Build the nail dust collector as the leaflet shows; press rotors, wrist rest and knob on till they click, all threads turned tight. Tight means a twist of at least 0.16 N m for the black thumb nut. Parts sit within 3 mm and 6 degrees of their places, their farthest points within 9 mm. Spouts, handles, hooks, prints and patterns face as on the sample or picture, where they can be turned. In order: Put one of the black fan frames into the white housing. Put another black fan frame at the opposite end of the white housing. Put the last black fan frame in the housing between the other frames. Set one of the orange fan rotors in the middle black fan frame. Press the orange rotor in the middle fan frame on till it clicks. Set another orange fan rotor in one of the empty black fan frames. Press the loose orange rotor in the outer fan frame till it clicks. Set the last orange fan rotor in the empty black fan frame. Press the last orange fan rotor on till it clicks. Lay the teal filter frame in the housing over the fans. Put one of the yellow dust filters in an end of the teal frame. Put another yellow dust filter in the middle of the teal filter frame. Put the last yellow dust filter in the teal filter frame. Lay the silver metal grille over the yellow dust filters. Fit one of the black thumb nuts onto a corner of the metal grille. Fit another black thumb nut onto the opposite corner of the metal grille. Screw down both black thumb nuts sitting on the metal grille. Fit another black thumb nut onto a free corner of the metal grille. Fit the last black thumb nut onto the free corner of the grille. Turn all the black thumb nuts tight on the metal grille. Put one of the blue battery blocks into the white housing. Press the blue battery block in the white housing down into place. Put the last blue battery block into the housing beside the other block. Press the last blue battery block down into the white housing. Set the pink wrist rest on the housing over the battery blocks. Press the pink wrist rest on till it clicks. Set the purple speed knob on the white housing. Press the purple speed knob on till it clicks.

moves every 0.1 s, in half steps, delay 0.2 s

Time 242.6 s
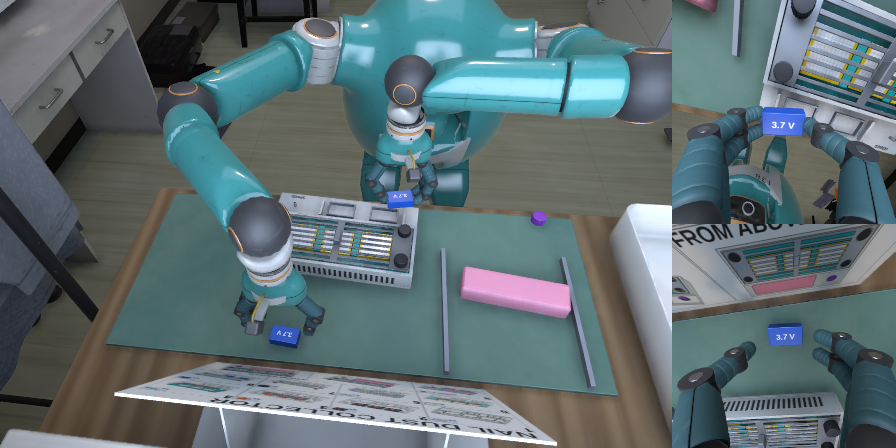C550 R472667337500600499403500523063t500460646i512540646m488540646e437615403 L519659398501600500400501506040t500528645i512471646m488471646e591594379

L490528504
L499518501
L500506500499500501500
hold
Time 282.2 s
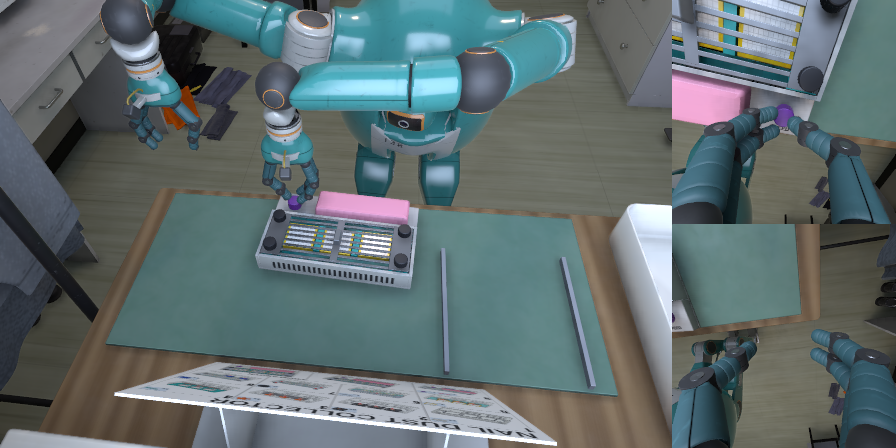C550 R417644422501600499402501522060t500461646i512538646m488538646e405604494 L473665407499600500400499502006t500511646i512487646m488489647e548603401

Lt500496500i500504500m500505500
Lt500497500i500504500
Li500504500
Li500504500
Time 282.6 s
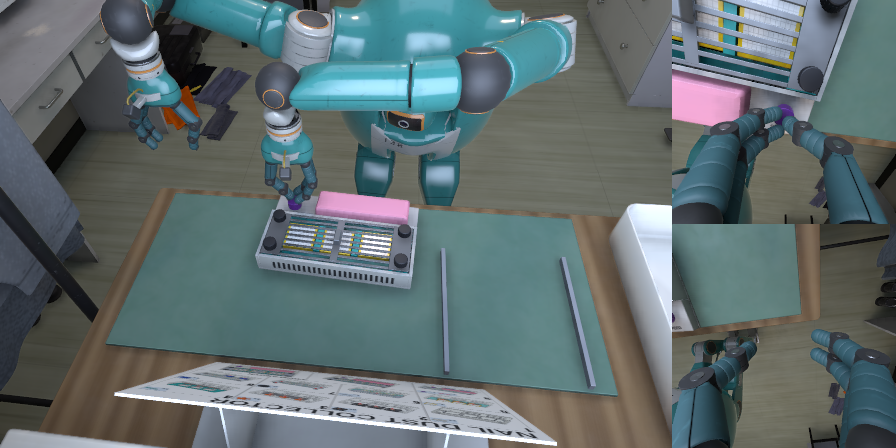C550 R417644422501600499402501522060t500461646i512538646m488538646e405604494 L473665407499600500400499502000t500506646i512491646m488495647e548603401

L500508500t500497499i500501500m500503499
L500516500t500488494i500508497m500510496
L500520500t500479488i500514493m500517492
L501526501t500473481i500520488m500522487
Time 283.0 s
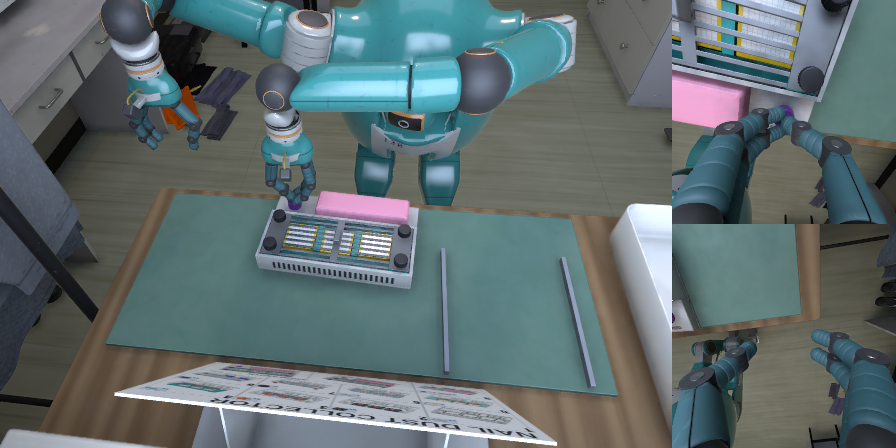C550 R417644422501600499402501522060t500461646i512538646m488538646e405604494 L473666407499600500400499502000t500504645i512494646m488496646e548604401

L501532501i500519489m500521488
L500538500
L501538499t500479486
L501538499i500516492
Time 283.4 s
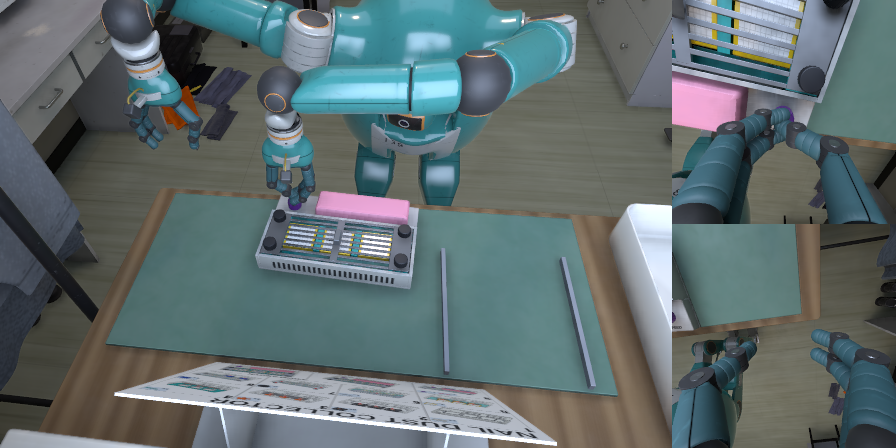C550 R417644423501600499402501522060t500461646i512538646m488538646e405604494 L473667407498600500400498502000t500498641i512499643m488502643e548605401

hold
hold
L501516499t500484489i500512494m500513493
L501496499t500501499i500498500m500497500
L500488500t500522504i500481503m500481503
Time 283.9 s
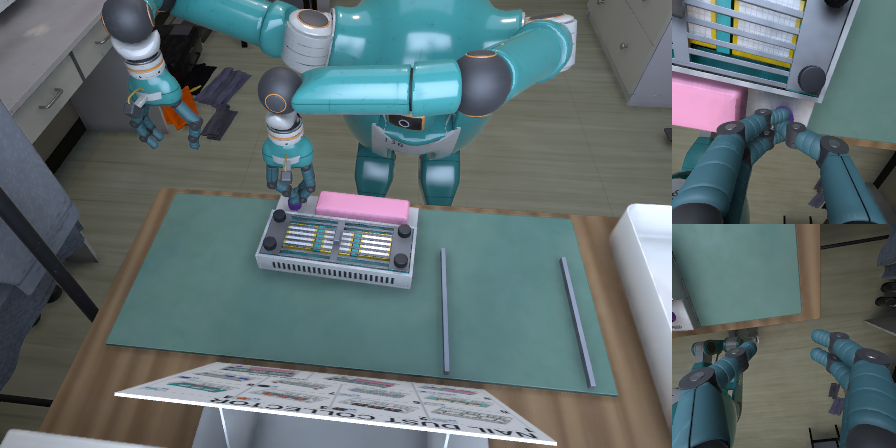C550 R417644423501600499402501522060t500461646i512538646m488538646e405604494 L473667407499600500400499502000t500498641i512499643m488502643e548605401

L501484501t500528504i500479503m500475503
L501486501t500525505i500479504m500476504
L500490500t500515502i500488502m500485502
hold
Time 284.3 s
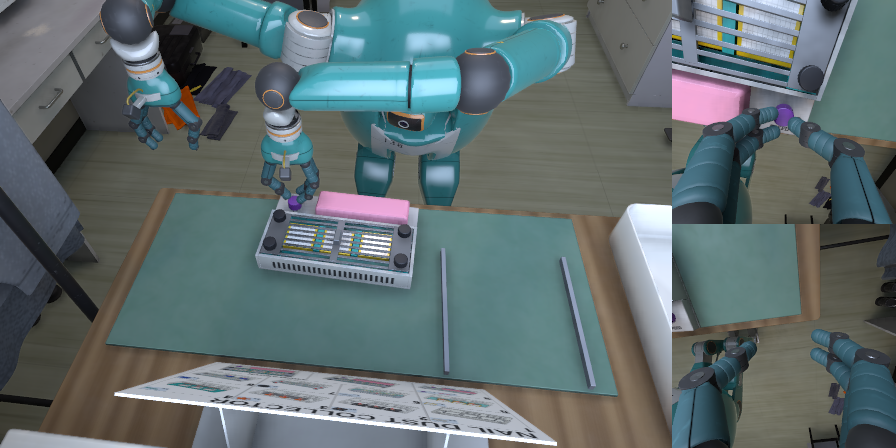C550 R417644422501600499402501522060t500461646i512538646m488538646e405604494 L473664407499600500400499502024t500522645i512480646m488481646e548603401

Li500498500
Lt500501500
hold
Lt500497500i500503500m500503500
L500504500t500493498i500506498m500506498
L500508500t500497500i500502500m500502500
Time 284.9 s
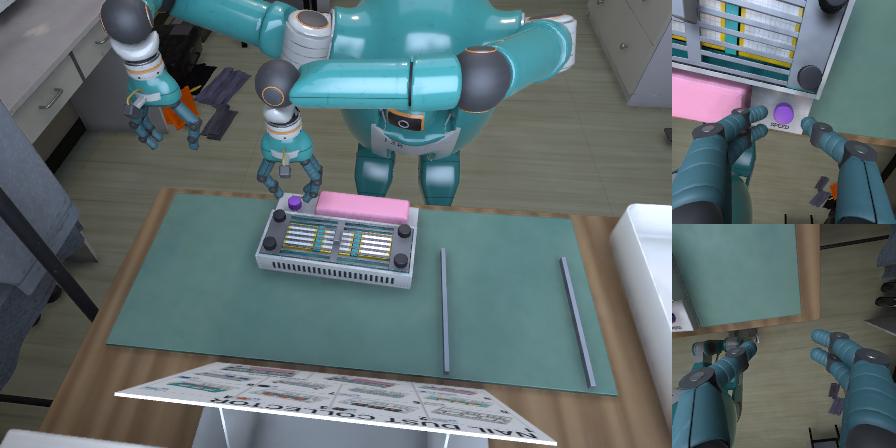C550 R417644422501600499402501522060t500461646i512538646m488538646e405604494 L473664407499600500400499502036t500527646i512475647m488475647e548603401

L499514499t500492498i500507499m500506499
L499518499t500501501i500499501m500499501
L499518501e493506501
L500516500500500497500e496502504
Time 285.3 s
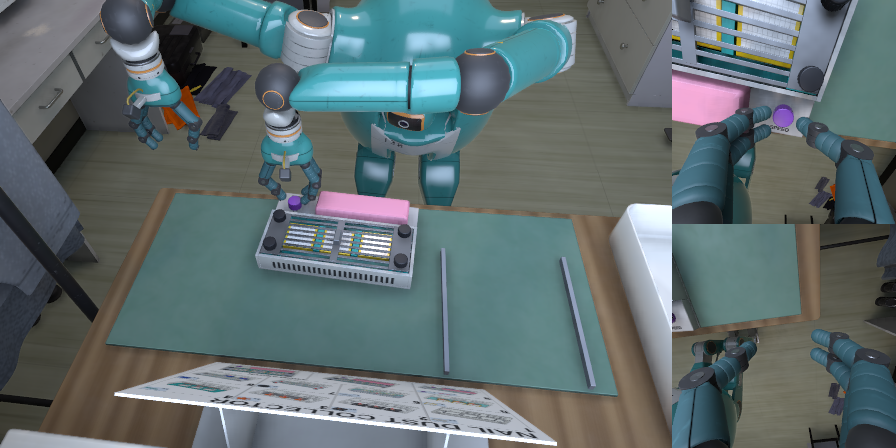C550 R417644422501600499402501522060t500461646i512538646m488538646e405604494 L473666407499600500400499502024t500520644i512480646m488480646e548604401

L500512500
L500508500i500499500
hold
hold
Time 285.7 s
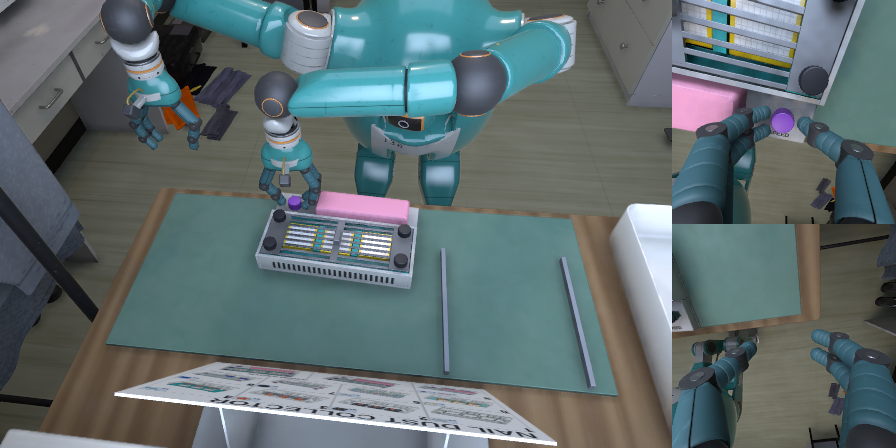C550 R417644422501600499402501522060t500461646i512538646m488538646e405604494 L473669407501600500400501502029t500524646i512477647m488477647e547605401

hold
Lt500495500i500505500m500505500
hold
Lt500495500i500505500m500505500
Lt500495500i500506500m500505500
Lt500500499i500506500m500505500
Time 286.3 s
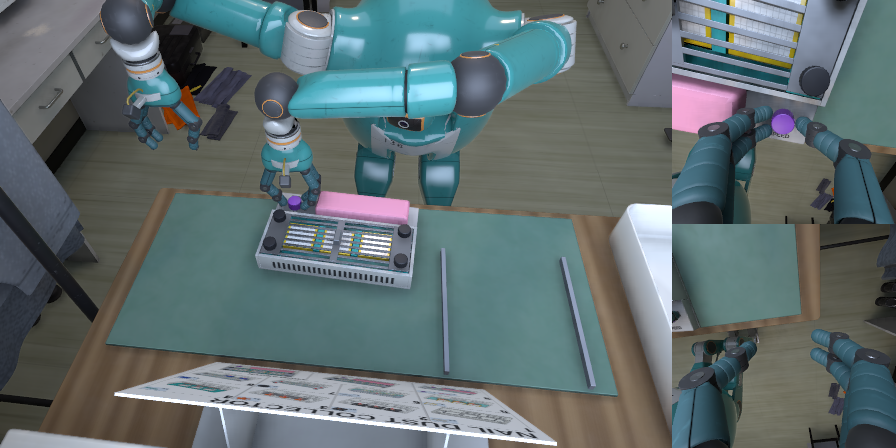C550 R417644422501600499402501522060t500461646i512538646m488538646e405604494 L473669407501600500400501502022t500520646i512481647m488481647e547605401

Li500501500m500502500
Lt500494498i500503498m500503498
Lt500489497i500506497m500505498
Lt500486496i500509497m500508497
Lt500488496
L500500500i500509497
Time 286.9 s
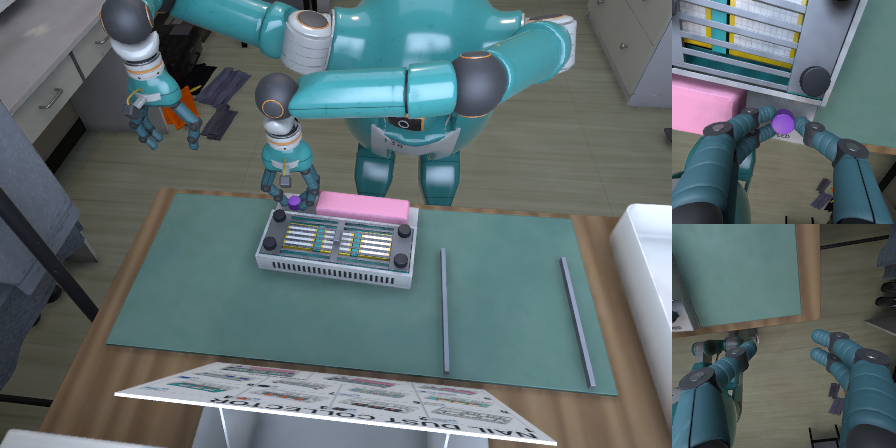C550 R417644422501600499402501522060t500461646i512538646m488538646e405604494 L473669407501600500400501502017t500518645i512484647m488484647e547605401

hold
hold
L500498500
L500496500
L500494500
L500494500
L500494500
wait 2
L500496500t500495498i500505498m500504498
L500500500t500501500i500501500m500501500
Lt500502500i500498500m500499500
L500502500t500503500i500497500m500497500
Lt500503500i500496500m500496500
Lt500504500i500495500m500494500
L500500500m500496500
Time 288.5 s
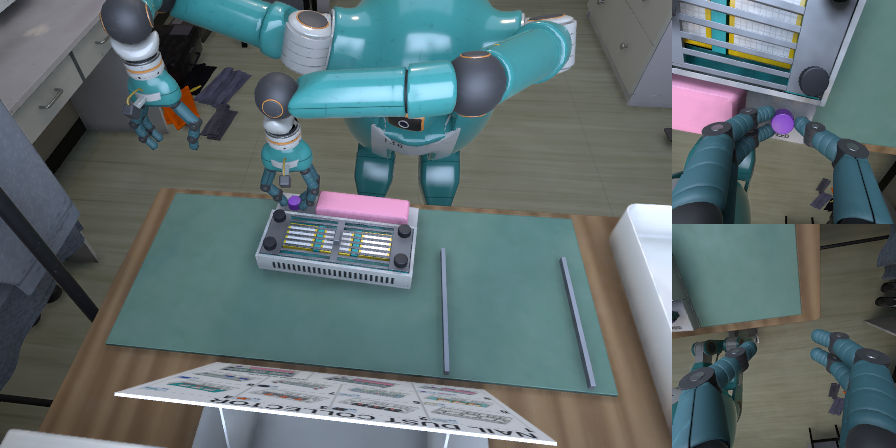C550 R417644422501600499402501522060t500461646i512538646m488538646e405604494 L473669407500600500400500502022t500520646i512481647m488481647e547605401

L500498500
L500490500
L501480501
L501466501
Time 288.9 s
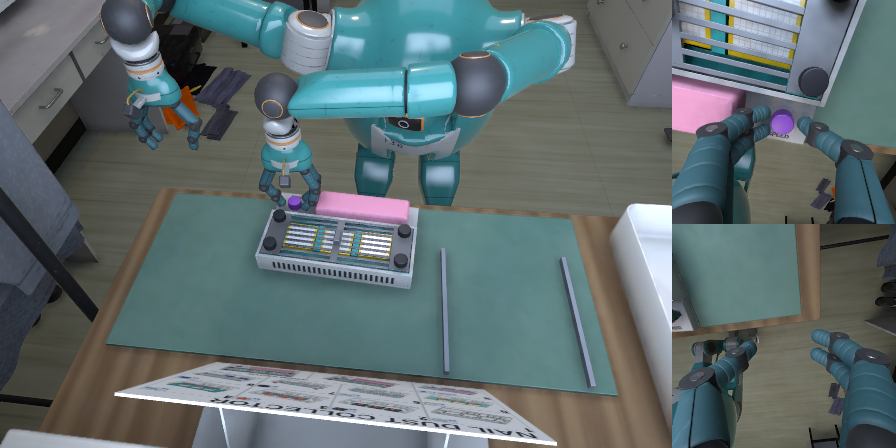C550 R417644422501600499402501522060t500461646i512538646m488538646e405604494 L473669407501600500400501502030t500524646i512477647m488477647e547605402

L500460500
L499472499
hold
hold
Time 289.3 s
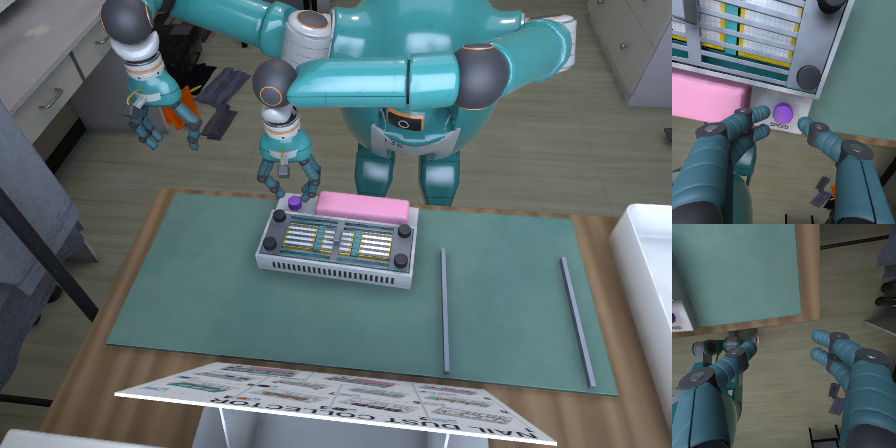C550 R417644422501600499402501522060t500461646i512538646m488538646e405604494 L473662407500600500400500502030t500524646i512477647m488477647e547601402

hold
Rt500492500i500509500m500509500 L516494496t500508500i500493500m500492500
Rt500483500i500517500m500517500 L534488493t500516500i500484500m500484500
Rt500480500i500524500m500524500 L560480489t500523500i500477500m500477500
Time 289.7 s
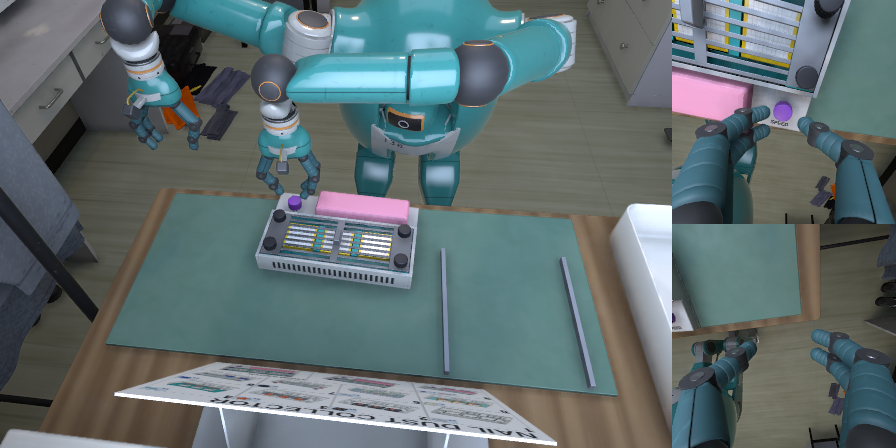C550 R417644422501600499402501522063t500459646i512539647m488539646e405604494 L474661407501600500400501502033t500525646i512476647m488476647e548601402

Rt500482500 L580474484t500526499i500473499m500474499
L593468480t500521499i500478499m500478499
L597466479501502499500
L600466479t500506500
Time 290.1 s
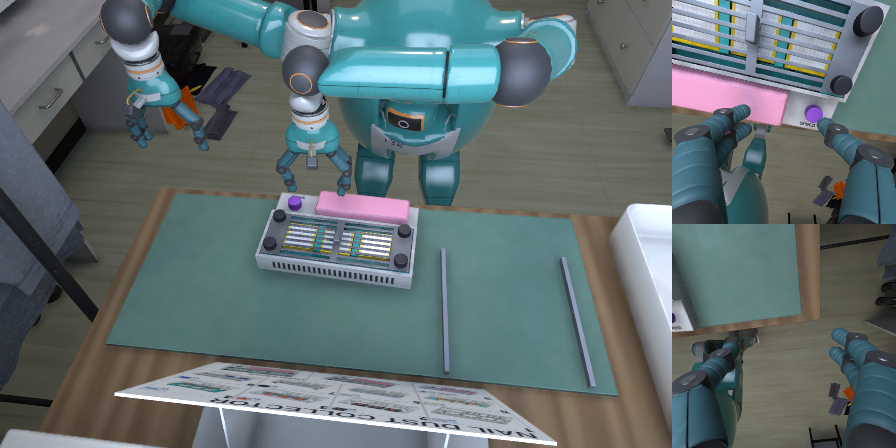C550 R417644422501600499402501522108t500437646i512562647m488562647e405604494 L490655403500600499400500502089t500553646i512448647m488448647e565596394

L600466479e600476482
L600466479e601478489
L600466479e601482495
L599466477
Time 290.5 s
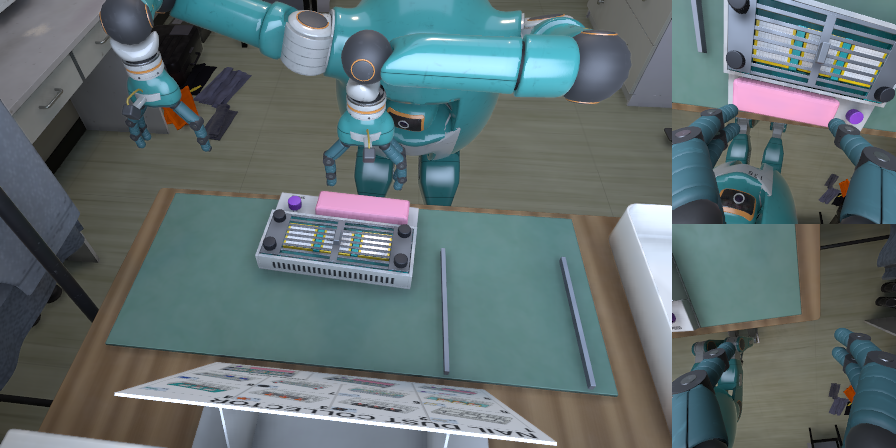C550 R417644422501600499402501522110t500436646i512563647m488563647e405604494 L513648399500600500400500503100t500559645i512442647m488442646e587591389

L597466479
L599466480
L599466480
L600468479
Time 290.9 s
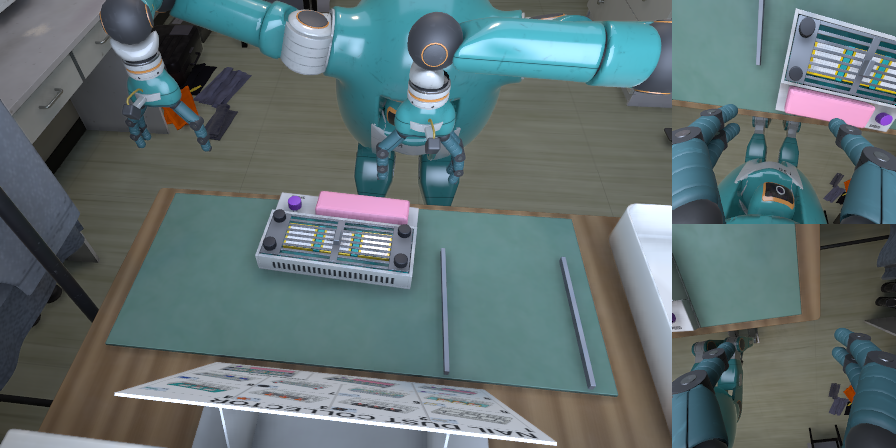C550 R417644422501600499402501522110t500436646i512563647m488563647e405604494 L535640394500600500400500503101t500560645i512442647m488442646e609589390

L599474477e592502530
L589490481e582506531
L572508483500502500500e565514524
L543522491
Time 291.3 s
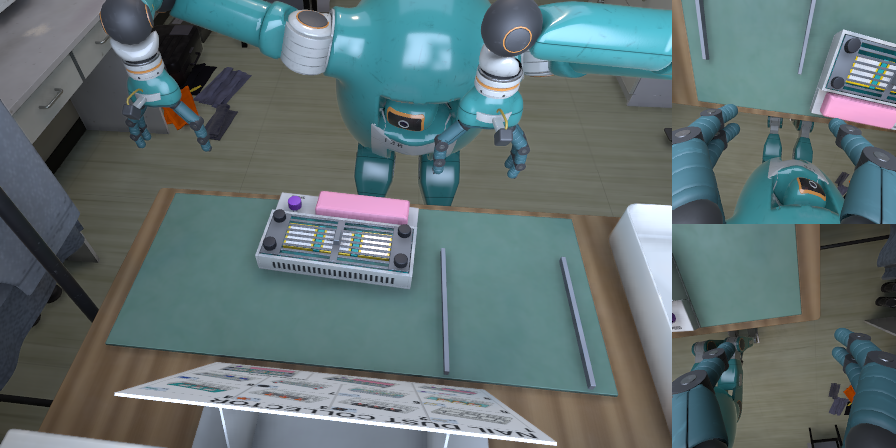C550 R417644422501600499402501522110t500436646i512563647m488563647e405604494 L556635390500600500400500503101t500560645i512442647m488442646e629590397

L516528496
L501518499
hold
hold
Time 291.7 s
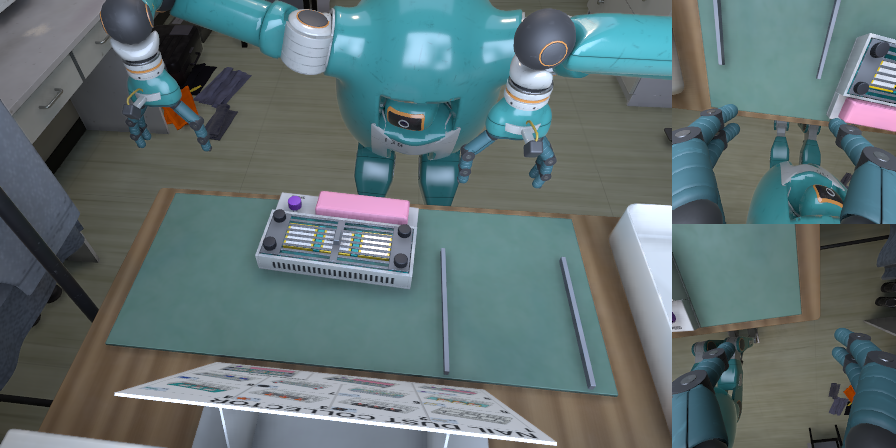C550 R417644422501600499402501522110t500436646i512563647m488563647e405604494 L562640388500600500400500504101t500560645i512442647m488442646e635593398

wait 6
L500502500
hold
hold
hold
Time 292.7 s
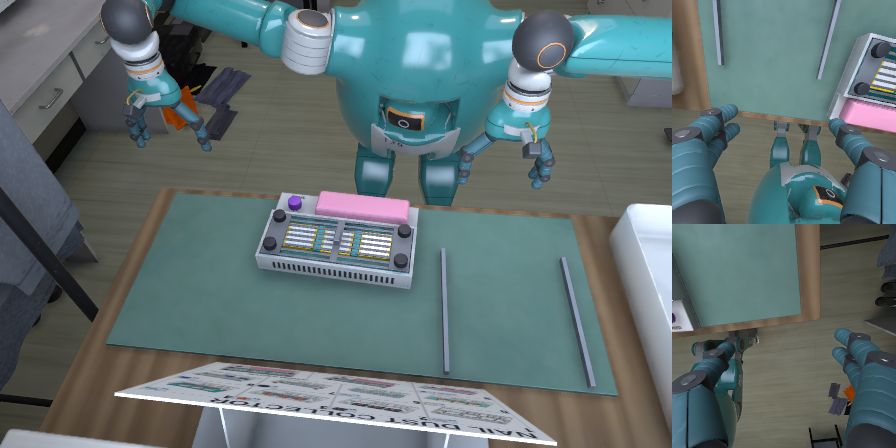C550 R417644422501600499402501522110t500436646i512563647m488563647e405604494 L562640388500600500400500504101t500560645i512442647m488442646e635593398

hold
hold
hold
hold
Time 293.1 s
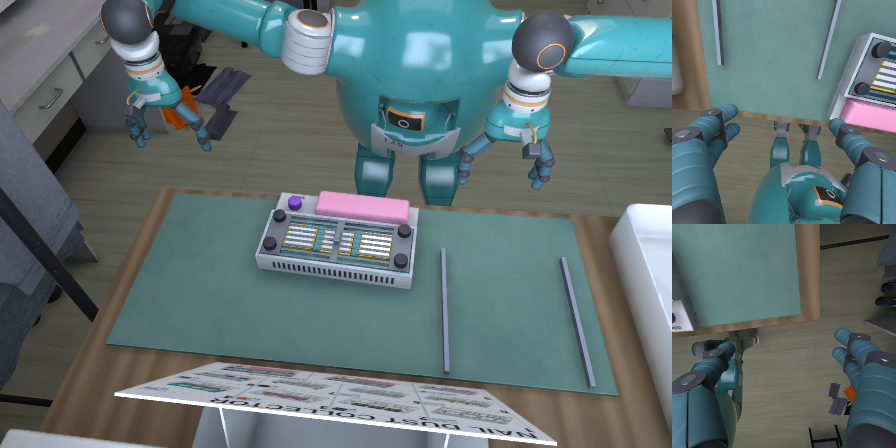C550 R417644422501600499402501522110t500436646i512563647m488563647e405604494 L562640388500600500400500504101t500560645i512442647m488442646e635593398

done
